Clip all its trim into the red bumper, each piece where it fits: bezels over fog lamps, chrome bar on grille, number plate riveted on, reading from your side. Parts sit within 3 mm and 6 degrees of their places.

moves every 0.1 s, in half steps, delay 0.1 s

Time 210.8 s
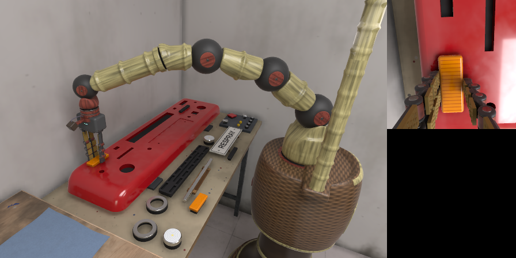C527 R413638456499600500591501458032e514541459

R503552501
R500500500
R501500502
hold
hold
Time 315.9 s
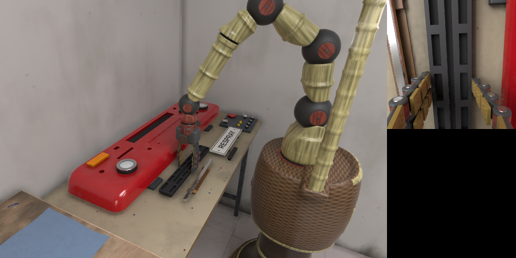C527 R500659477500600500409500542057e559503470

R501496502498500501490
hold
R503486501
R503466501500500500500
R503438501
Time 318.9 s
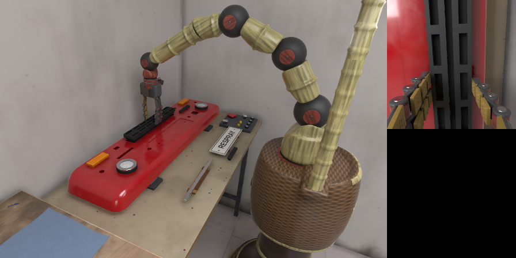C527 R454633536500600500409500542057e540516497

R503506501
R503506501
R503506501
R503508501
R503508501
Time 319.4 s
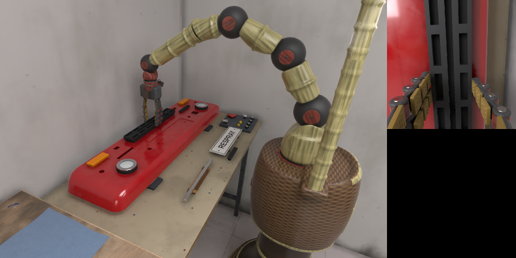C527 R454635536500600500409500542057e539517497

R504508502
R504506502
R503508501
R503510501
R503516501
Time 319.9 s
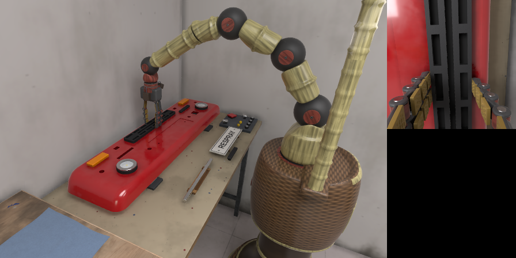C527 R454638536500600500409500542057e539518497

R503520501
R504526499
R503530501
R503534501
R503538501
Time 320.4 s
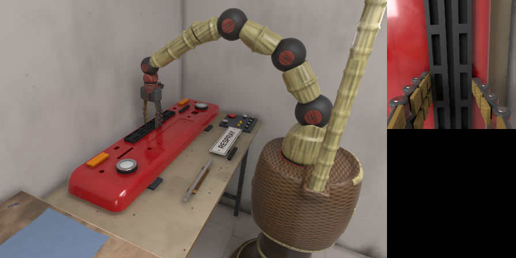C527 R454638536500600500409500542057e538520498

R503544501
R499498503
R501498502
hold
hold
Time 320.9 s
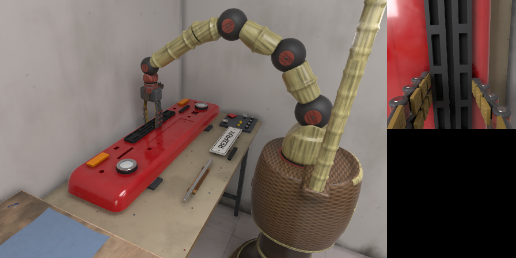C527 R454638536500600500409500542057e538519498

hold
hold
R503494501
R503490501
hold
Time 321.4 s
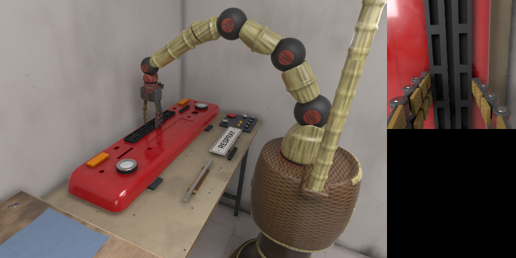C527 R454638536500600500409500542057e539518497

hold
R504494499
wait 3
R504496499500500500511
hold
hold
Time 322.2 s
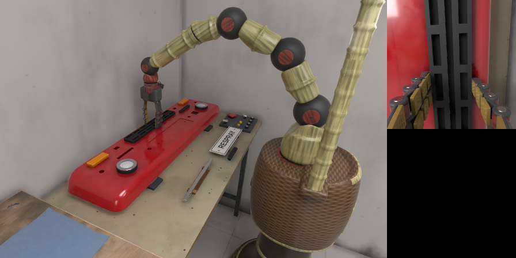C527 R454638536500600500409500542057e539518497

hold
hold
hold
R501492502
R501480502
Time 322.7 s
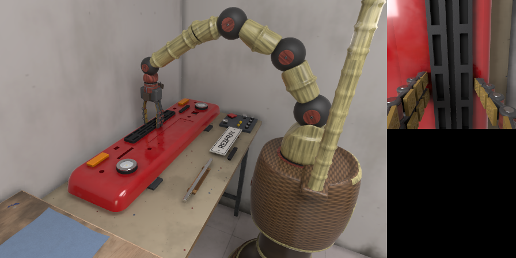C527 R454638536500600500409500542068e539518497

R501468502
R503468501
R503474501
hold
hold
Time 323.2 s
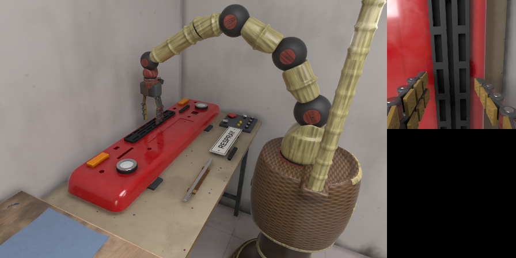C527 R454632536500600500409500542068e541516496

hold
hold
R508480494500500500461
R515466487
R533470463
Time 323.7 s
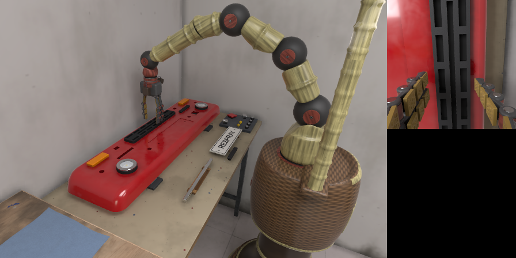C527 R455630535500600500409500542068e541515496

R550488439
R561502422500498500500
R564506420
R566510419
R566510419499498498500
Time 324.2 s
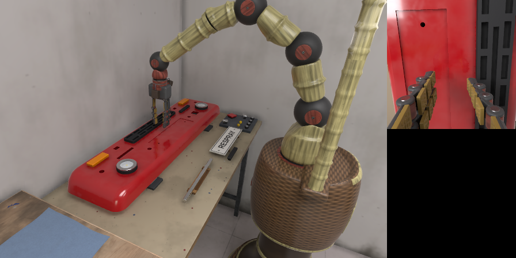C527 R470629516499600501409499542037e554502485

R566510419
R567510421
R565510422497498499500
R566510419
R566510419
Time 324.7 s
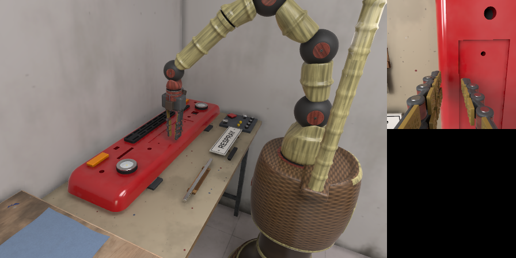C527 R487633494499600501408499540029e565495475

R565514422
R562524424499498498500
R560534425
R559542426
R559546431497498499500
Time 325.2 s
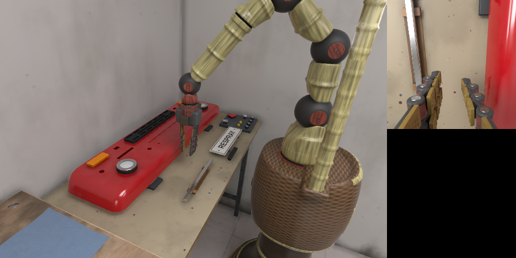C527 R502640475500600501408499539029e572493468

R552546438
R544546448
R531542464
R518536480
R508520494
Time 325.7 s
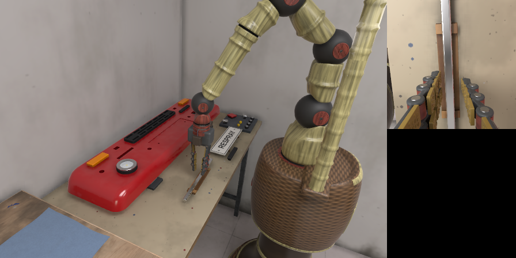C527 R513652461500600500408500538029e571496462

R504504499
hold
hold
R502508499
R502522499
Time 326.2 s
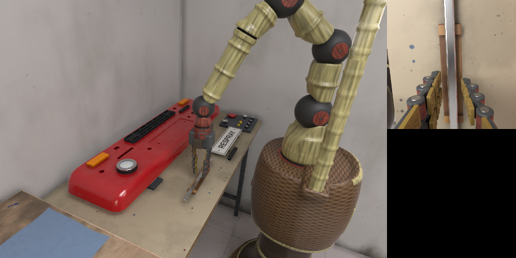C527 R513655461500600500408500538029e569497462

R503526501
R503518501
R506508501
hold
R503496501
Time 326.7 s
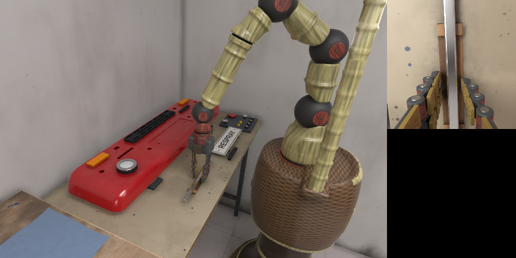C527 R513660461500600500408500538029e565500462

hold
R501496502500500500471
hold
hold
hold
hold
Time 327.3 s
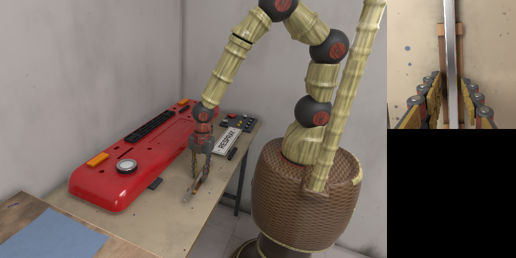C527 R513660461500600500408500538029e565500462

hold
hold
hold
hold
hold
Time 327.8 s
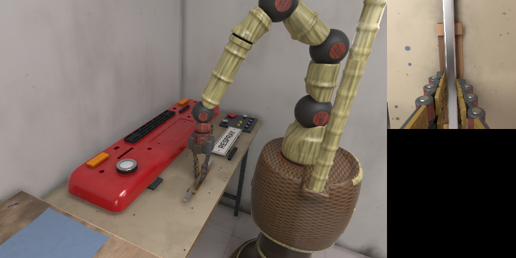C527 R513660461500600500408500538014e565500462

hold
hold
R503494501
R499478503
R492460510
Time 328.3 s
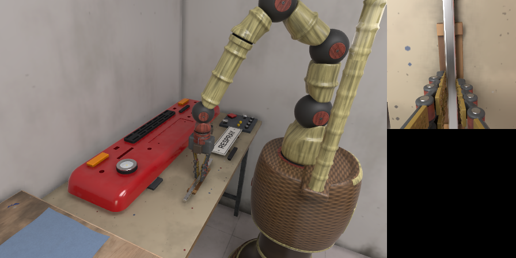C527 R513660461500600500408500538014e566500462

R480446531
R464442551
R452440564
R446444570502502499500
R446444573
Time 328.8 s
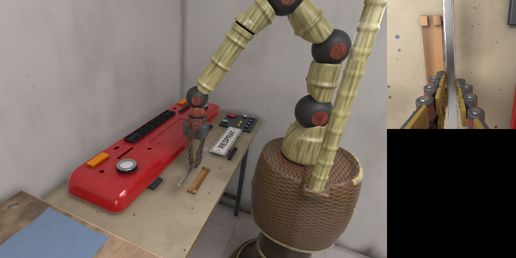C527 R504645472500600499408500538014e570495467

R446444573
R444450574501502502500
R442456578
R441468581
R440478582
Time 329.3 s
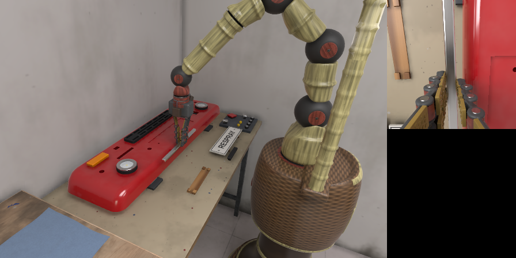C527 R489633492500600499408500540014e565496475

R438484583
R438486583501502502500
R438488583
R440488582
R438488583501502502500
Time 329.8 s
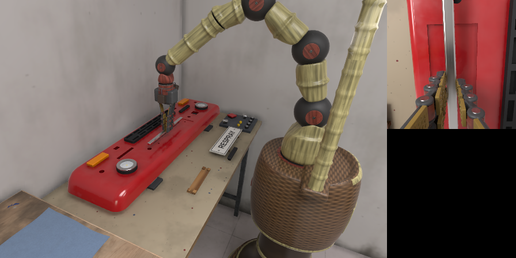C527 R472630514500600499409501541014e553503486

R440488582
R444492577
R450496568
R465508548
R480516528
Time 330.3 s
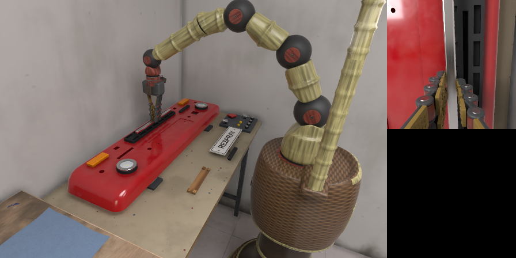C527 R456629534501600499409501542014e542514496

R493512512
R501500504501502502500
R504496499
hold
hold
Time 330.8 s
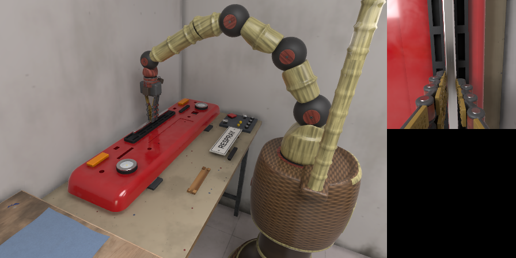C527 R454631536500600500409500542014e541515497

hold
R503498501
R503500501
R502504499
R502506499
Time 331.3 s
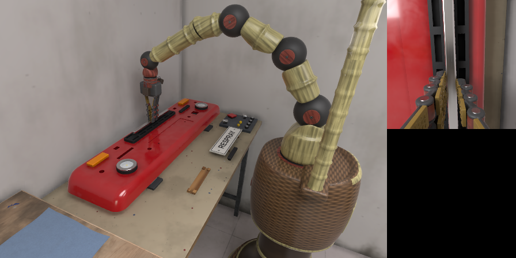C527 R454632536500600500409500542014e540516497

R503508501
R504508499
R504508499
R503510501
R502512499502500499500
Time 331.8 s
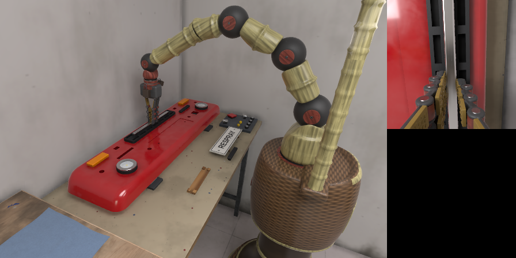C527 R454634536500600499409500542014e540517497

R502514499
R503520501
R503524501
R502528499
R502532499
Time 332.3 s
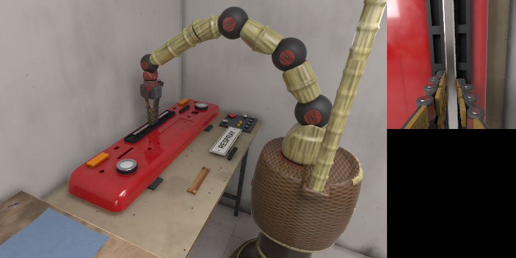C527 R454635536500600500409500542014e539518498

R502538499
R502542499
R498500501
R500500500
hold
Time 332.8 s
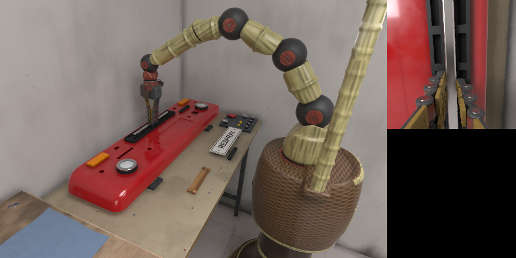C527 R454635536501600500409501542014e539518498

hold
hold
hold
R502498499
R502494499
R502492499
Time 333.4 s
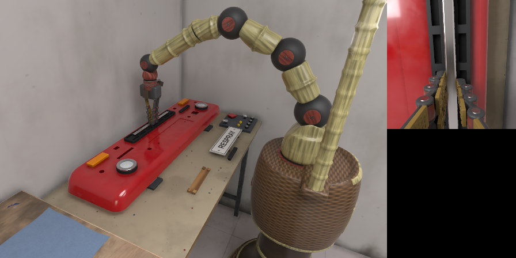C527 R454635536501600500409501542014e539518497

R502490499
hold
hold
R504496499500500500500
hold
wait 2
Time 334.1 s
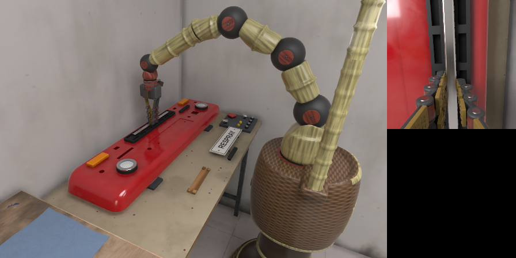C527 R454635536501600500409501542014e539517497

R504496499500500500511
hold
hold
hold
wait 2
R501492502
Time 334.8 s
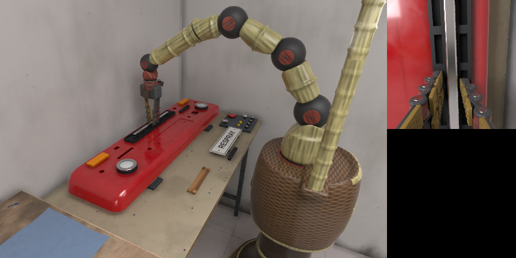C527 R454635536501600500409501542025e539517497

R501480502501500502500
R500470500
R502468499
R503476501
hold
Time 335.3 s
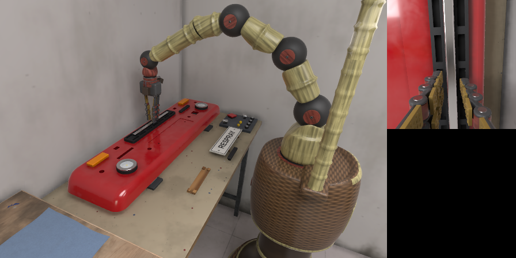C527 R454629536500600500409500542025e541515496

R503496501
hold
hold
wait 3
R506496501
hold
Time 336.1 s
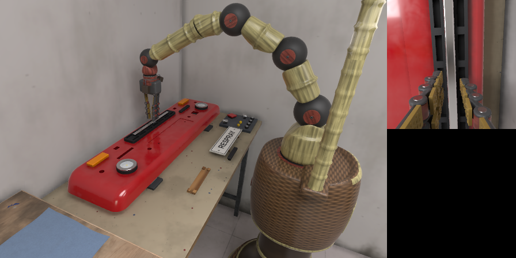C527 R454629536500600500409500542025e541515496

hold
hold
R508482502500500500540
R521468503500500500540
R553472503500500500540
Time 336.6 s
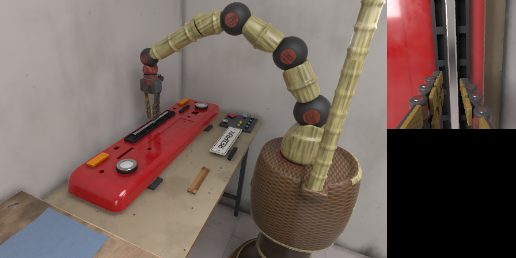C527 R455627536500600500409500542025e542514496

R585490505500500500540
R604504507500500500540
R607510507500500500540
R605514506500500500540
R605514506499500498540
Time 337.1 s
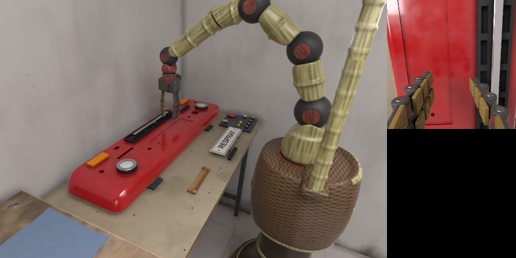C527 R478627537500600500409499542058e556503494

R607512507
R608512506
R607512504
R607512504
R605514506
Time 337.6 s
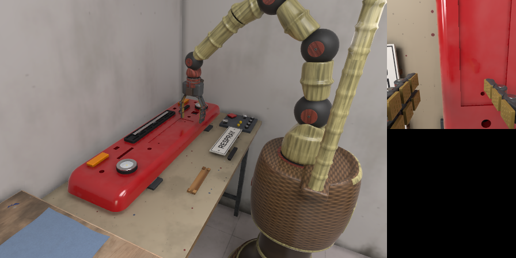C527 R509632539500600500409500542094e574495492

R605516506
R604524507502500499500
R601534506
R597546504
R590552504
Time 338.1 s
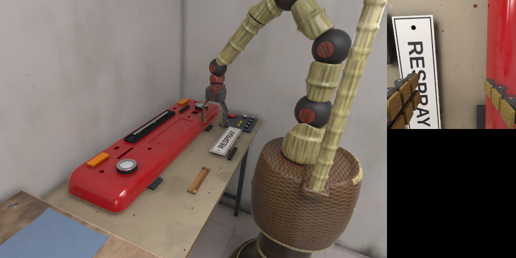C527 R534639541499600500409499542094e584492491

R580556504
R567552503
R547546502
R527536501
R512520499
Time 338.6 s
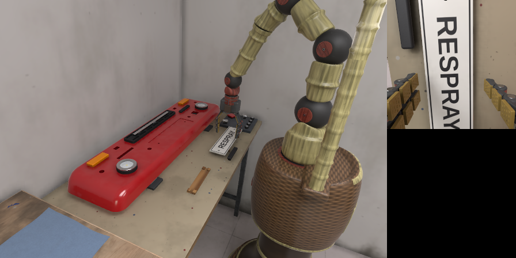C527 R551654542500600500409500542094e587497498

hold
hold
hold
hold
hold
R499498498
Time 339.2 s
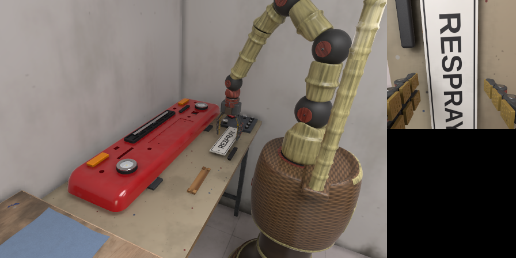C527 R551655542500600501409500542094e586497498

hold
R499498498
hold
hold
R502506499
R502516499
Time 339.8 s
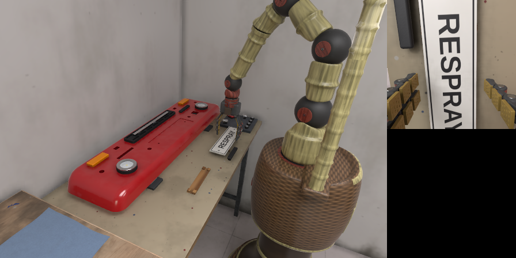C527 R551655542500600501409500542094e586498498

R502520499
R502514499
R503506498
hold
R501498497
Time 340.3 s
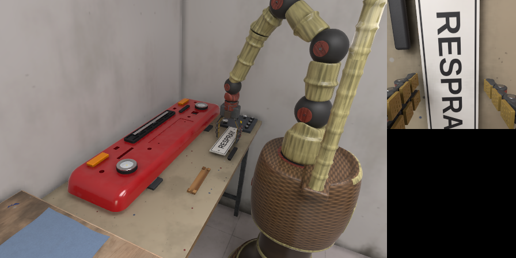C527 R551659542500600501409500542094e584500501

hold
hold
hold
R502496499500498500460
R502496499500500500460
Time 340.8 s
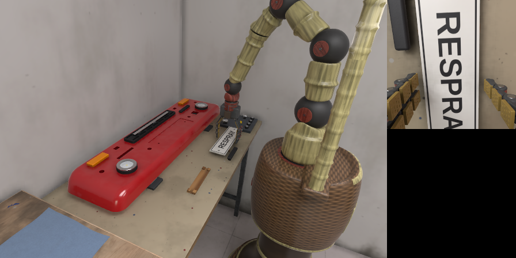C527 R551659542500600501409500542094e584500501

R502496499500500500460
hold
R502498499500500500460
R502498499500500500460
R502498499500500500490
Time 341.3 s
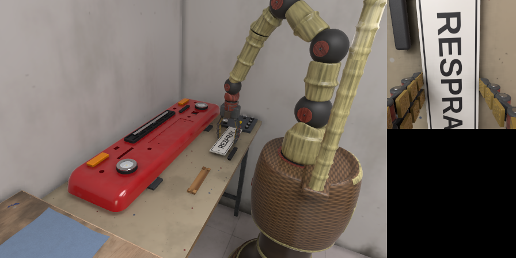C527 R551659542500600500409500542079e584500501

R502498499500500500490
R502498499500500500490
hold
R499488498
R492472496
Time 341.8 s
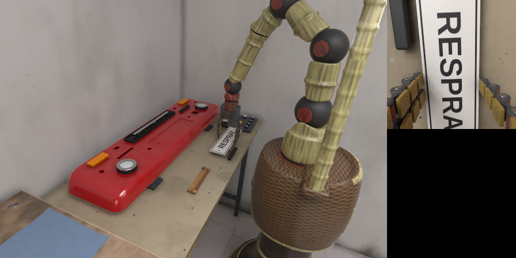C527 R551659542500600500409500542079e584499500

R476454492
R454440485
R434434482
R422434481
R418438479
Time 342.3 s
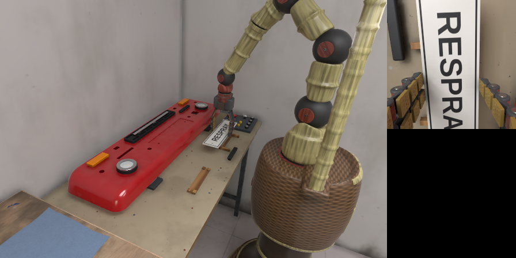C527 R540646539501600501409500542079e585495494

R415440478
R411452476
R407468474
R403484474
R400490474
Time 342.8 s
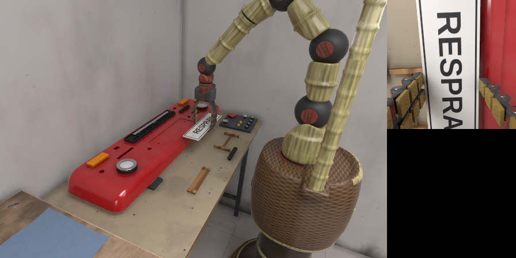C527 R513634532501600501409501542079e576494489

R400492474
R400492474
R405494475
R412496478
R432506481
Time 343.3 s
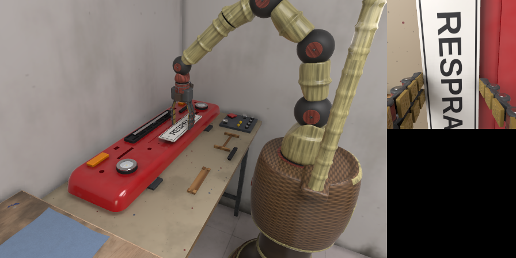C527 R487634525501600501409501542079e561500488

R456516489
R481518496
R496506501499500503500
hold
hold
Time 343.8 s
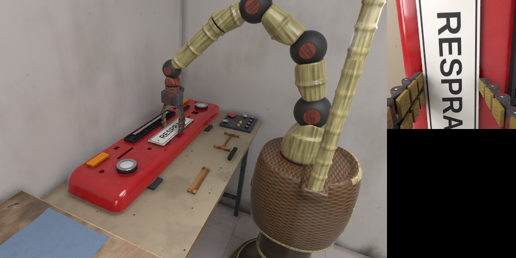C527 R480637523500600500409500542079e556503489

hold
R503498501
hold
R504498502
hold
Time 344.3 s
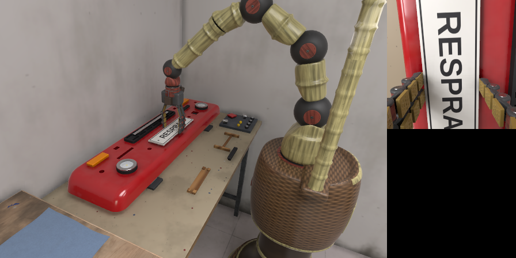C527 R481637523500600500409500542079e556503489

R504496502
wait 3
R503498501
R503502501
R503506501
R501508502
